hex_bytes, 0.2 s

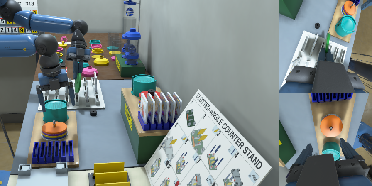R -264 525 1187, 13 99 8, -94 15 -30, 94. L -241 515 1473, 4 83 -56, -93 -18 -32, 7. Base. Camera 630, 2 37 93, 100 -5 0

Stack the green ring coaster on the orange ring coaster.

5EE6C37479FB7506560008FA8177E16FB8CA547FFF800800800
